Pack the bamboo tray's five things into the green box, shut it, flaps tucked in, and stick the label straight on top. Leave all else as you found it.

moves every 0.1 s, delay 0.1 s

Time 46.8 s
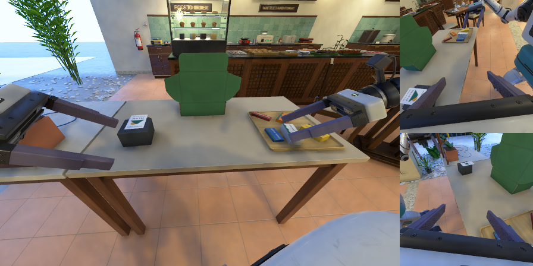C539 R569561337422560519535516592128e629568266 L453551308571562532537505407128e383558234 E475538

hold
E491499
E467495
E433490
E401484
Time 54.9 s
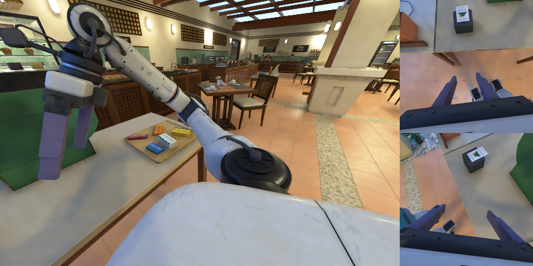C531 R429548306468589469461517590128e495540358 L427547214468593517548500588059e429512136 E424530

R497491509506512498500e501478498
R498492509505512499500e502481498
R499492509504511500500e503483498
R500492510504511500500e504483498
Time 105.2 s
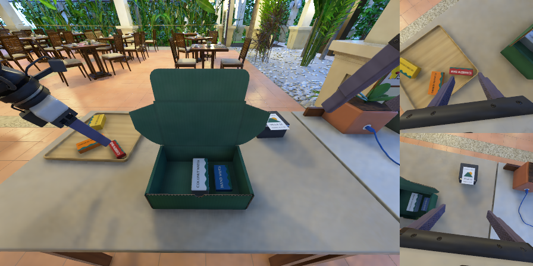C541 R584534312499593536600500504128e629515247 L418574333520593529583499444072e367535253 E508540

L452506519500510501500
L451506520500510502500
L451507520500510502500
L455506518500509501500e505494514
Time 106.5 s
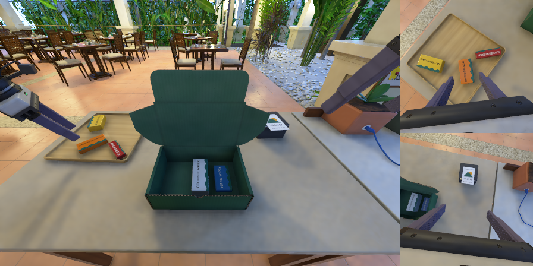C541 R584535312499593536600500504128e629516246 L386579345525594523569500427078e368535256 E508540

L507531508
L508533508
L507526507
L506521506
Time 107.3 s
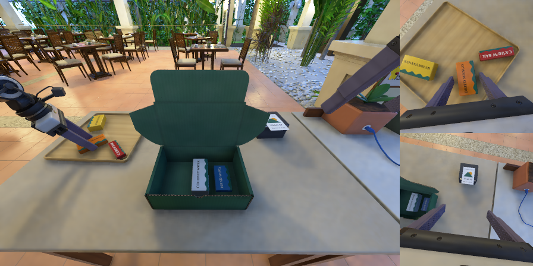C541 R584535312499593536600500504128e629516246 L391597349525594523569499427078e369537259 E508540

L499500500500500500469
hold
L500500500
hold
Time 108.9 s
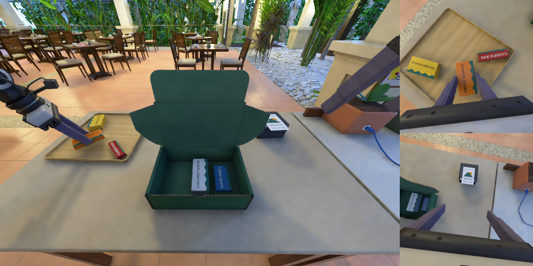C541 R584535312499593536600500504128e629516246 L390588348525594523569500428053e368536259 E508540

L525475482500493500500
L537487476500490500500
L543493473500489500500
L545494472499489499500
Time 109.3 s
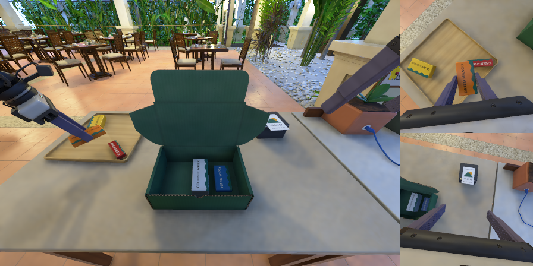C541 R584535312499593536600500504128e629516246 L403578340521594527577501436053e367536254 E508540

L546494472499489499500
L545494472499489499500
L545494472500489499500
L545494472500489499500
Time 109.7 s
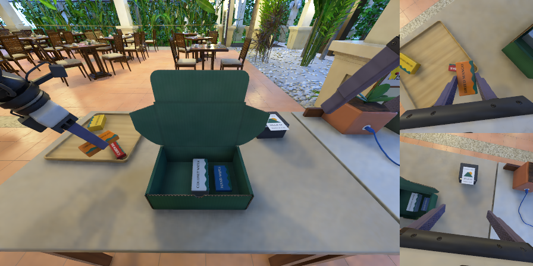C541 R584535312499593536600500504128e629516246 L422576328516594530587501451053e366536251 E508540

Re499500500 L545494472499489499500e507488519
L546494473499489499500
L546493473499489500500
L546494474499489500500
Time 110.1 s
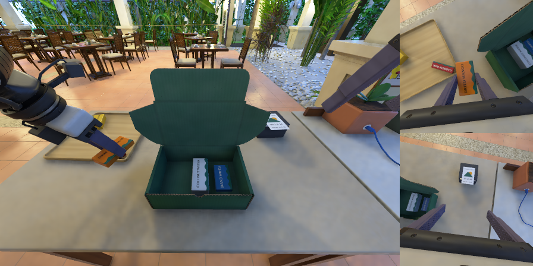C541 R584534312499593536600500504128e629515246 L442572316511594533594501466053e369531259 E508540

L546495480499489499500
L547496486500488499500e538468545
L550498494500488499500e547466545
L551499501500489499500e554470542
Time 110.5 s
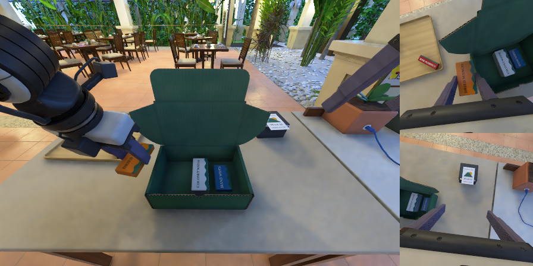C541 R584534312499593536600500504128e629515246 L462570308505594534599501483053e382519278 E508540

L552500506499489499500e558475537
L548500508500490499500
L530500505500494499500
L510500502500498499500
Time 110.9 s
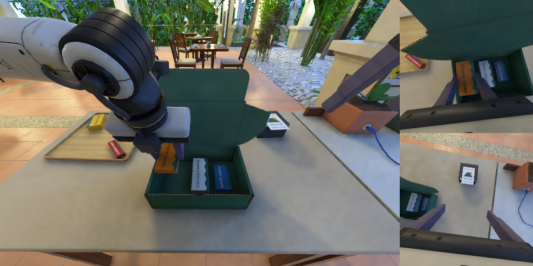C541 R584534312499593536600500504128e629515246 L483570310499594534600501499053e406507294 E508540

hold
hold
L500515500
L499531500
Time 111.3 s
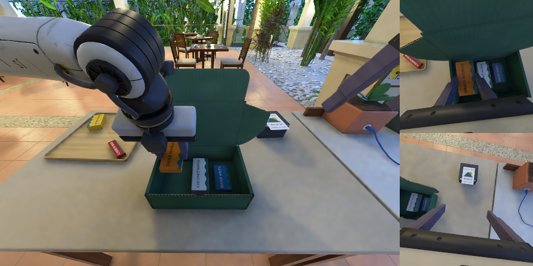C541 R584534312499593536600500504128e629515246 L484571311500594534600500500053e409507296 E508540

L499538500
L499537500
L500534499
L500529500
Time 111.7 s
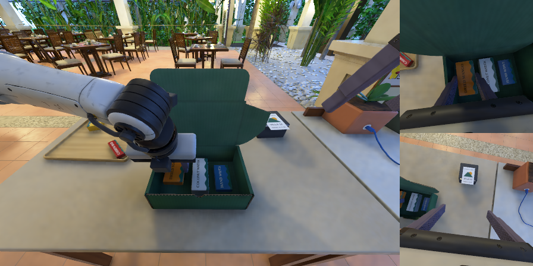C541 R584534312499593536600500504128e629515246 L483587311500594534600500500053e410514299 E508540

L500522500e503508504
L500516500500500500510
L500508500500500500509
L500503499
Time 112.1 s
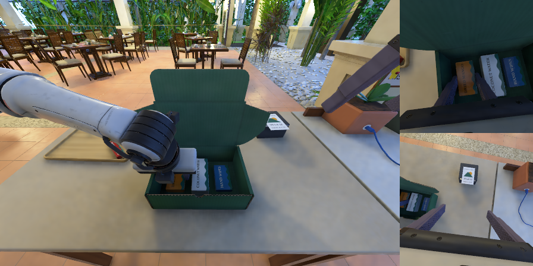C541 R584534312499593536600500504128e629515246 L484596311500594534600500500053e411518301 E508540

hold
hold
hold
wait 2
L500483500
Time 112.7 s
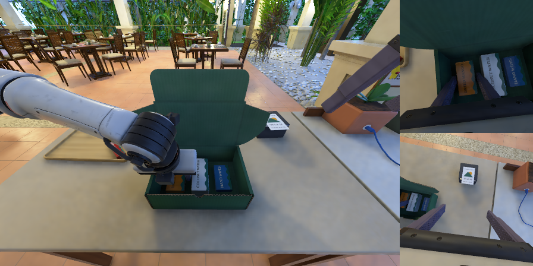C541 R584534312499593536600500504128e629515246 L484597310500594534600500500062e411519301 E508540

L500466501
L500455500
L499451500
L492455502500499500500
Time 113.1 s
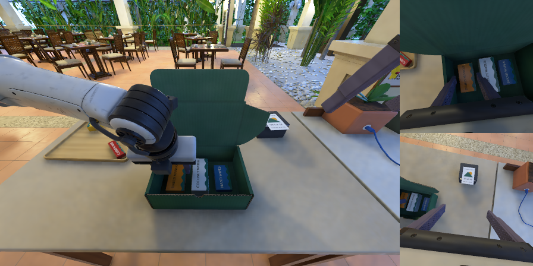C541 R584534312499593536600500504128e629515246 L484584311500594534600500500062e410513299 E508540

L483464504e482486483
L468479506500497500500
L455491508501496500500
L449499509501496500500
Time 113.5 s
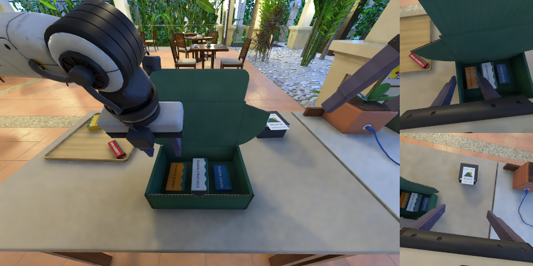C541 R584534312498593536600500504128e629515246 L476568312499594534600500502062e401508292 E508540

L447500510501496501500
L447500510500496501500
L447500510500496501500
L448501511501496501500
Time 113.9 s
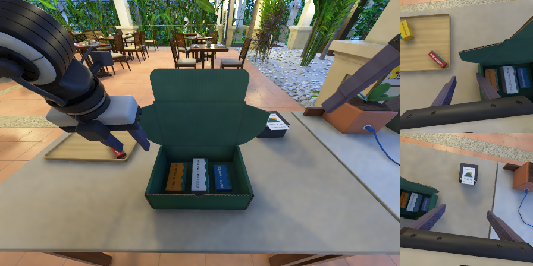C541 R584534312498593536600500504128e629515246 L453568316498594535600500508062e382518278 E508540

L449501514501495501500
L452502518501495501500
L455503522501496501503
L458504528501496501500
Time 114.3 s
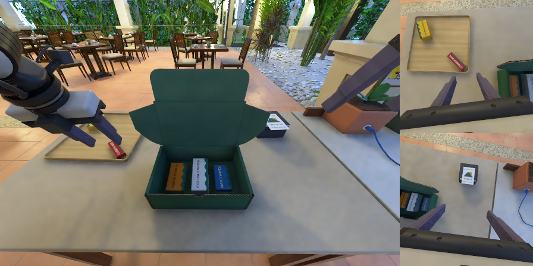C541 R584534312498593536600500504128e629515246 L431568322495593536599500514062e371528263 E508540

L461505533501496501506
L463506537501496501500
L465506540501496501500e502497504
L466507542501496501500
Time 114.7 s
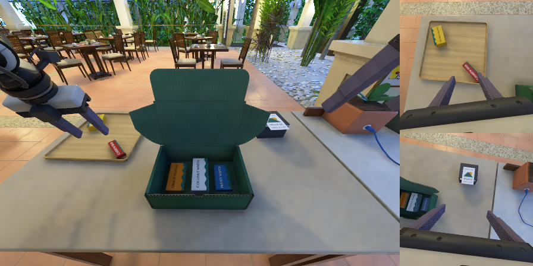C541 R584534312499593536600500504128e629515246 L413570336493593536598500520068e369531259 E508540

L467506542502495501505
L467507541502495500500
L467506542502496500500
L466506542502496501500
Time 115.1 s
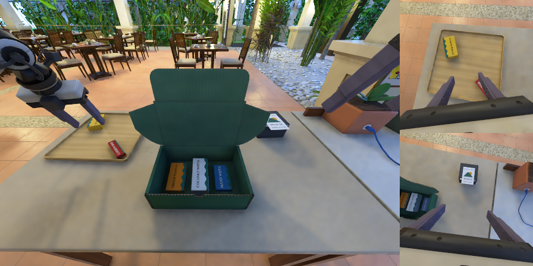C541 R584534312499593536600500504128e629515246 L398574353490593536597500526073e371530264 E508540

L467507543502496501505
L467507543502496501500
L469506539502496501500
L482503525
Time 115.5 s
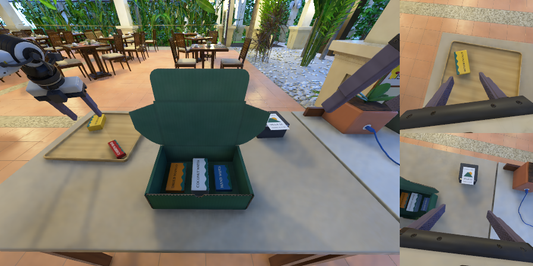C541 R584534312499593536600500504128e629515246 L382577371488593536595500532078e377528274 E508540

L495500510
hold
hold
hold
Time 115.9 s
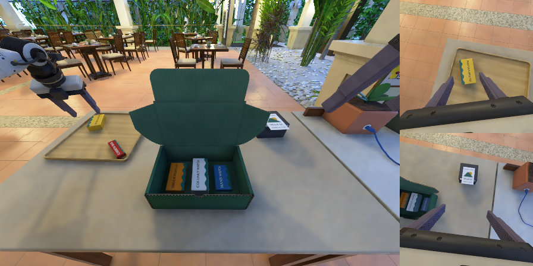C541 R584534312499593536600500504128e629515246 L377578377487592536594500534078e380528279 E508540

hold
L500515506
L498530512
L497533513
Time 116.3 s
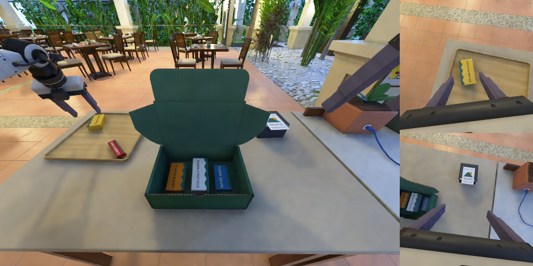C541 R584534312499593536600500504128e629515247 L377580378487592537594500534078e380529280 E508540

L498526511e506503507
L498520509e506502508
L498517507
L499511503
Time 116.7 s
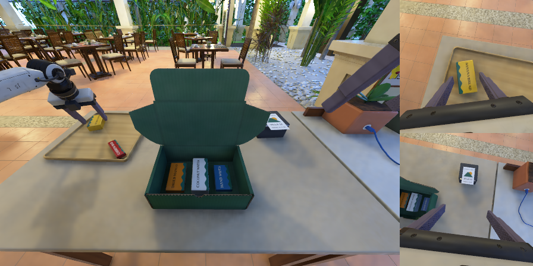C541 R584534312499593536600500504128e629515246 L376592383487592537594500534078e383531284 E508540

L500503502
hold
L500500500500500500470
hold
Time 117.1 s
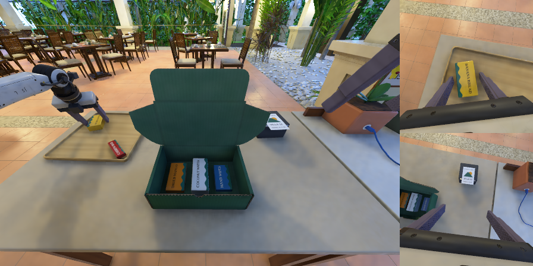C541 R584534312499593536600500504128e629515246 L376595384487592537594500534078e384533284 E508540

hold
hold
hold
hold
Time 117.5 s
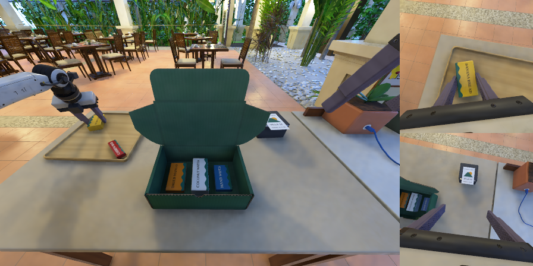C541 R584534312499593536600500504128e629515246 L376595384487592537594500534055e384533284 E508540

hold
L500500500500500500493
L500500500500500500504
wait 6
L501485498
L502470495
L506461491500501500500
L511464485
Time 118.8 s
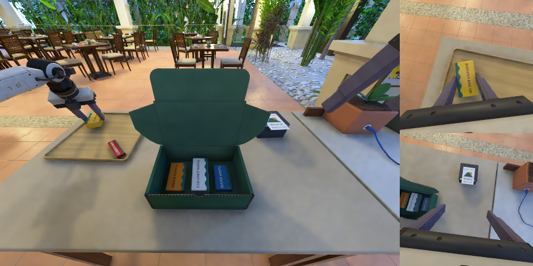C541 R584534312499593536600500504128e629515246 L376589383487592537594500534055e383530283 E508540

L521476475499502500500
L530488467500503500500
L534494462500504499500
L535495461499504499500
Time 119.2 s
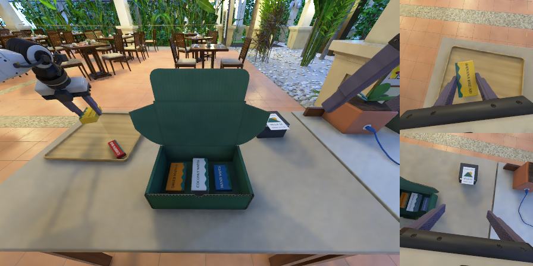C541 R584534312499593536600500504128e629515246 L385578373487592538595501531055e378528275 E508540

L536495461499504499500
L536496461499504499500
L536496461499504499500
L536496461498503500500
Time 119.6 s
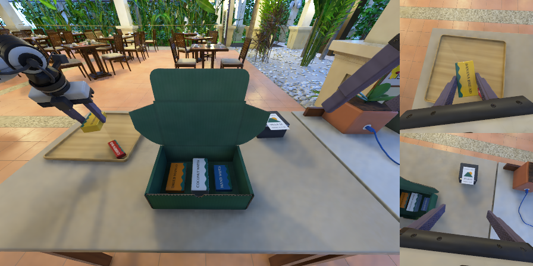C541 R584534312499593536600500504128e629515246 L400575356490592539597500525055e372530266 E508540

L536495461498503500500
L536495461499504499500
L536496461499504499500
L536496461499504499500e500494498
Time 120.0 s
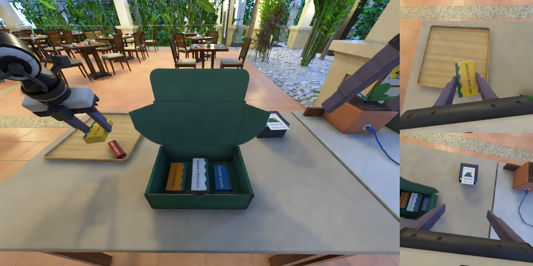C541 R584534312499593536600500504128e629515246 L416573339492592539598501520055e370531262 E508540

L537496461499504499500
L537495461499504500500
L537496463499504500500
L538496466499504499500
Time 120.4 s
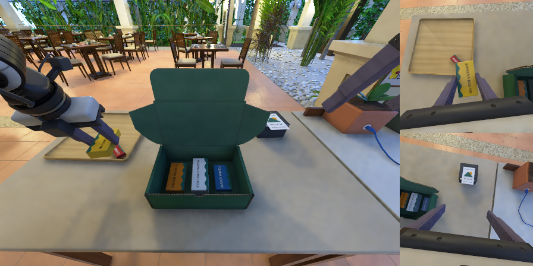C541 R584534312499593536600500504128e629515246 L431571322494592540599501514055e371528263 E508540

L540497472498504499500
L543498478498504500500e523474530
L547498486499504500500e531471535
L549498493500504499500e537474536
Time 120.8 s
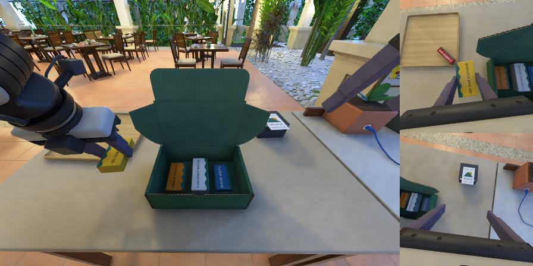C541 R584534312499593536600500504128e629515246 L449569310496592539600501509055e378519273 E508540

L551500499499504499500e542476535
L552500504499504499500
L553500506500504499500
L550500506501504499500
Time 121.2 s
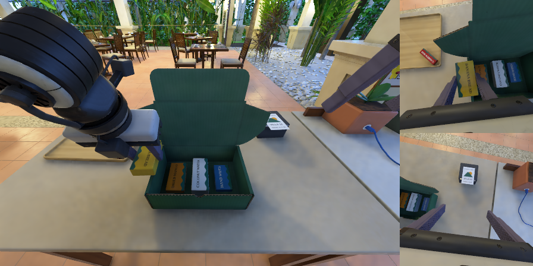C541 R584534312499593536600500504128e629515246 L470569309498592538600501503055e397508288 E508540

L531500503
L511499501
hold
hold
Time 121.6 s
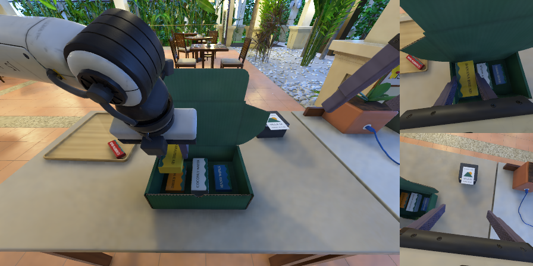C541 R584534312499593536600500504128e629515246 L484569311499592539600501500055e410505295 E508540

L499518500
L499536500
L499542500e503516509
L500538499e503515508
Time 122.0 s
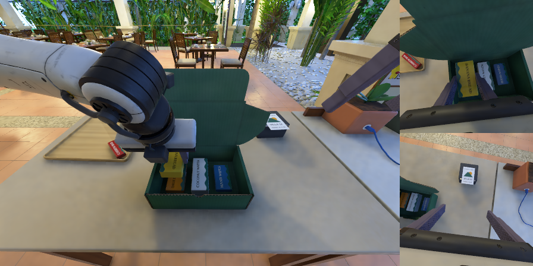C541 R584534312499593536600500504128e629515246 L484577311500592539600500500055e410509297 E508540

L500529499e503514507
L500520499500500500510e502510505
L500510500500500500508e501504502
hold
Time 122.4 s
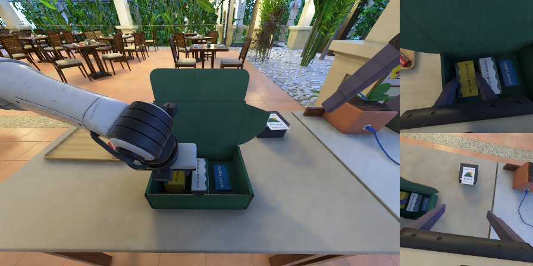C541 R584534312499593536600500504128e629515246 L484590311500592539600500500055e412515300 E508540

hold
hold
hold
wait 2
L500483500
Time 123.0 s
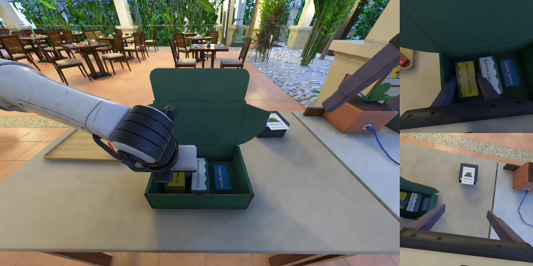C541 R584534312499593536600500504128e629515246 L484591311500592539600500500063e412515300 E508540

L500466500
L498456500
L495455501499499500500
L482465503499496500500
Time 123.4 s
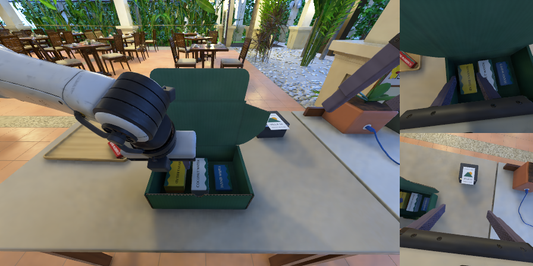C541 R584534312499593536600500504128e629515246 L483578311500592539600500500063e410509297 E508540

L467479505499492500500e471496481
L455491507499489500500
L448498507498487500500
L445501508498487500500
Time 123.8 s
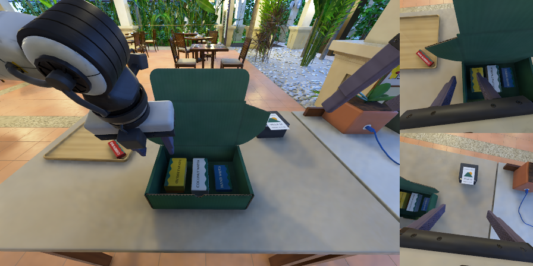C541 R584534312499593536600500504128e629515246 L471568313497593538599499510063e398508289 E508540

L445500508498487500500
L446500508499487500500
L446500508499486500500
L446500508498486500500
